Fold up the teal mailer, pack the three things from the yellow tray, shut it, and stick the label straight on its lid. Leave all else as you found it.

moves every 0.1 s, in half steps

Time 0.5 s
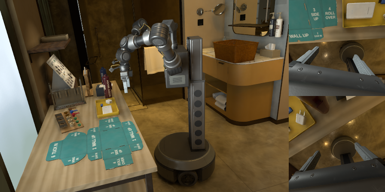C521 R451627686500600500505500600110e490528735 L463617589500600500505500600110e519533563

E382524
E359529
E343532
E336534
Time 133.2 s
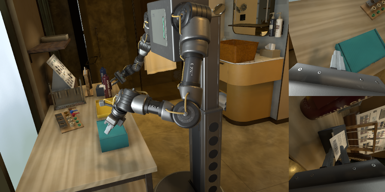C521 R413642714414550493450413496017e500560684 L443634483446582519533500594000e532594433

R500492500
hold
hold
R500500498500500500492
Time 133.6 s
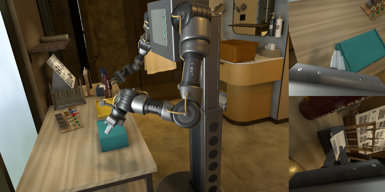C521 R413642714414550493450413496017e500559684 L443634483446582519533500594000e532594433

R502500500
R502498500
hold
hold
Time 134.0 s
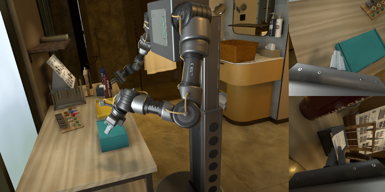C521 R413641714414550493450413496008e500558684 L443634483446582519533500594000e532594433

hold
R500500500500500500492
hold
R502498500
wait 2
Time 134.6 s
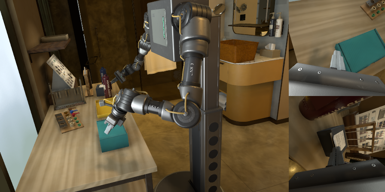C521 R413641714414550493450413496000e500558685 L443634483446582519533500594000e532594433

hold
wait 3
R502500500
hold
hold
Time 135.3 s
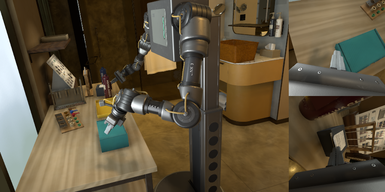C521 R413641714414550493450413496000e500558685 L443634483446582519533500594000e532594433

R502484500
R502466500500500502500
R502436500500500510500
R504412499498500519500
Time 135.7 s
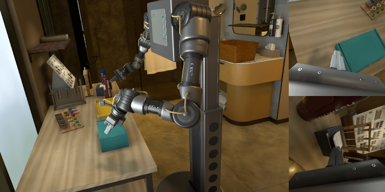C521 R413636714412548494452412496000e502553688 L443634483446582519533500594000e532594433

R504390499496498530500
R503376497497498533500
R503372495498498537500
R505370487498500537500
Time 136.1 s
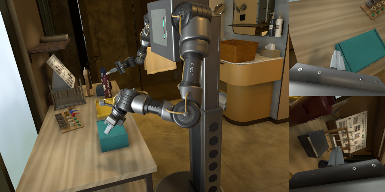C521 R414613714405529493471404497000e505541693 L443634483446582519533500594000e532594433

R512388462497498533500
R516406433498498527500
R520442405498496517500
R522472387
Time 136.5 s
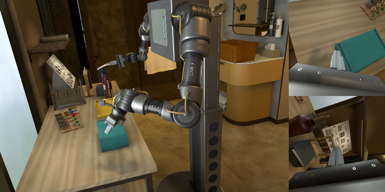C521 R417595703401513491487401499000e503530695 L443634483446582519533500594000e532594433

R523492380499496504500
R522498378500496502500
R525502380
R525504380500494500500
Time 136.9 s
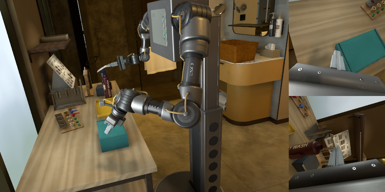C521 R421594680401511490489401499000e502528695 L443634483446582519533500594000e532594433

R524508378
R522510378500494500500
R522514378500494500500
R523518380
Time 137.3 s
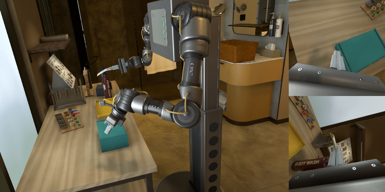C521 R426596657401512488488401499000e509537694 L443634483446582519533500594000e532594433

R524522380500494500500
R524524378
R522528378502494500500
R522530378e537598447
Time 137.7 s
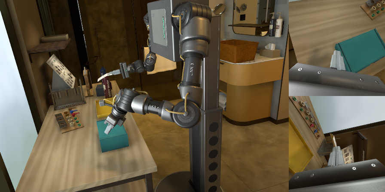C521 R430601634402512485488401498000e520555688 L443634483446582519533500594000e532594433

R522532378500494500500
R522532378500494500500
R521532383500494500500
R521530383
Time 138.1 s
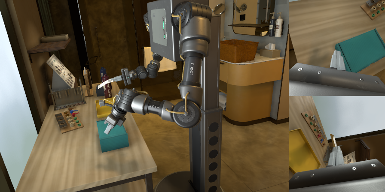C521 R434607612402512483488401497000e526574674 L443634483446582519533500594000e533594433

R523530382500496498500
R523530380500496498500
R523530382500494498500
R521530385e514560407
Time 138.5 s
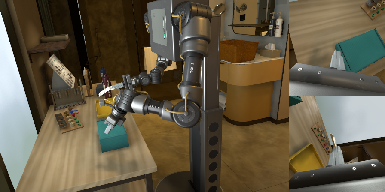C521 R439613589403513480487401497000e532589656 L443634483446582519533500594000e533594433

R522530387500496500500
R521532385500496500500
R523532382
R523530384500496498500
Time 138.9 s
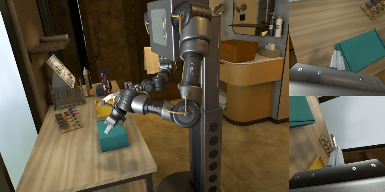C521 R443619566403513478488401497000e535599636 L443634483446582519533500594000e533594433

R523530384500496498500
R522530387500496498500
R522532387502496500500
R521532385502496500500
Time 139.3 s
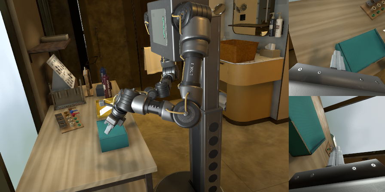C521 R447625544404513476487401497000e538603616 L443634483446582519533500594000e533594433

R522530387500496500500e497510402
R521528391500496498500
R516522415500496498500
R512516442
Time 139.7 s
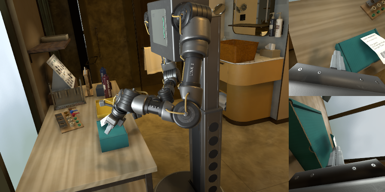C521 R451630523404514474487401496000e537605598 L443634483446582519533500594000e532594433

R508508470
R503504487
hold
hold
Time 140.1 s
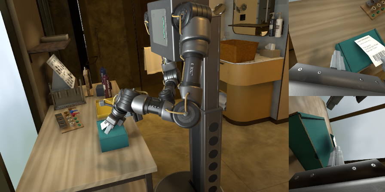C521 R452631519405514473487401496000e537604594 L443634483446582519533500594000e532594433

hold
R500506500 L490500521
R502512500 L481500545
R500518498 L466500577
R500522498 L458500595
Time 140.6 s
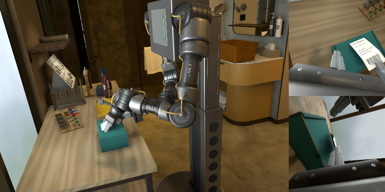C521 R452633519405514473487401496000e537604593 L440634490446582519533500594000e528596439

R500526498 L456506598
R500526500 L464512586
R500526500 L469520574
R502524498 L477526562
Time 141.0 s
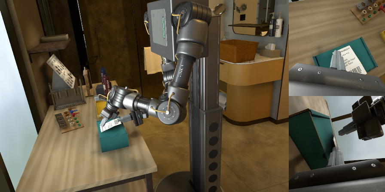C521 R452638519405514473487401496000e537604591 L433636508446582519533500594000e519598450

R502518498 L485528542
R500510500 L493528522
L496528509
L498526502e494494491
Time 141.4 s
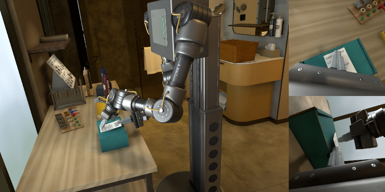C521 R452641519405514473487401496000e536604590 L430642514446582519533500594000e516597452

L502518500
hold
hold
R500498500500500500510
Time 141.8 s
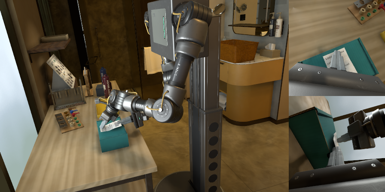C521 R452641519405514473487401496000e536604590 L430642514445581519533500594000e516597451

R500496500
R500494500
R502494500
R519494504
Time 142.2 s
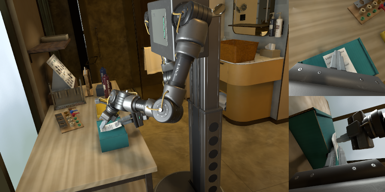C521 R452640519405514473487401496010e536604591 L430642514445581519533500594000e516597451

R537496510
R555496516 L502506500
R561494523502500498520 L506498499
R547484547503500493500 L515486503
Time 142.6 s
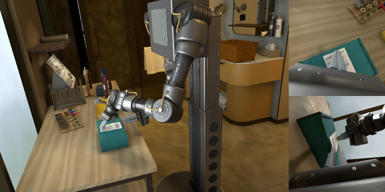C521 R461639521405514473486401496010e543603594 L430642514445582519533500594000e516597451

R527474576503500487500 L524478505
R506470601504500483500 L528480508
R494470610505500478500 L529490510
R487472609507500478500 L527496510
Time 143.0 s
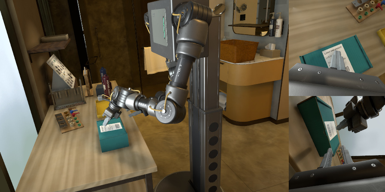C521 R464634538407526474475403493030e548601613 L435639515446582519533500594000e519598451

R488474601506500480500e497482597 L524502507
R491480580505500485500e494484575 L521508503
R495486552502502489500e494490548 L515516503
R497494525501502496500e498494521 L511526504
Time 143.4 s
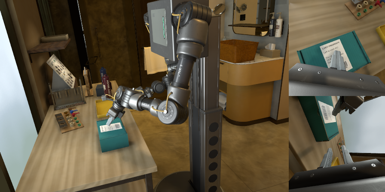C521 R463630554411537475464407490030e547598629 L439640516446582519533500594000e521598450

R498498509 L508526500
L508502500
L513480503
L531474510
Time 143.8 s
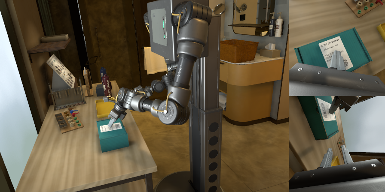C521 R462629555411538475464407490030e547597630 L441641517446582519533500594000e522598449

L549482516
L548504514e507496478
L530518508e495492479
L515528503e492492483
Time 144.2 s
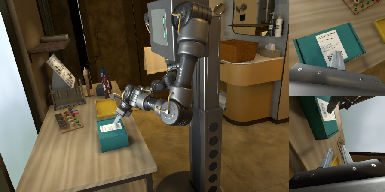C521 R463629556411537475464407490030e547598629 L449641519446582519533500594000e523598445

L506528501e494494491
Le497496495
L502512500
hold
